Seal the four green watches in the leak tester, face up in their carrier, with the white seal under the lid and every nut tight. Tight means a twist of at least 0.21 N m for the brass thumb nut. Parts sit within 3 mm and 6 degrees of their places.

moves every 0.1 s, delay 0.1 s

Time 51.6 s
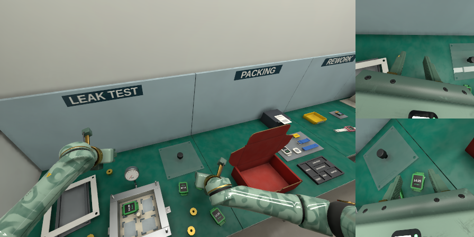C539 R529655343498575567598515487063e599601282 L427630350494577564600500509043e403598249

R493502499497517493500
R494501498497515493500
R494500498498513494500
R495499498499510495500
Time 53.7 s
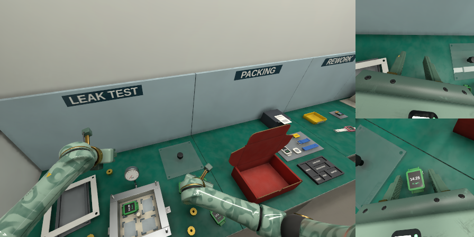C539 R528667343529576558589500455051e576613279 L427630350495577564600500509043e403598249

hold
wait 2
R489491496500496500500
R477482491501493500500
R466476487501489500500e491502501
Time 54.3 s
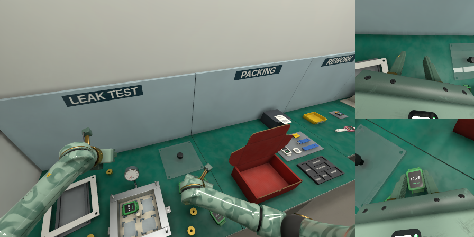C539 R527666342528577558590500457038e575613279 L427630350495577564600500509043e403598249

R460474483501487500500
R456473482500485501500
R454474480500485501500
R454477479501484500500
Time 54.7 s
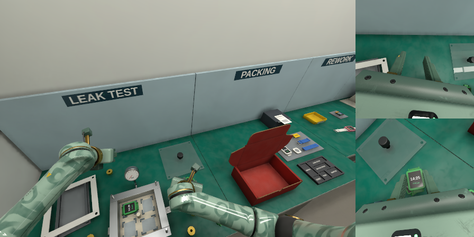C539 R511656336516576563597501474038e570614278 L427630350495577564600500509043e403598249

R453480479501484500500
R452482479500483500500
R452485478500482501500
R454490478501482501500
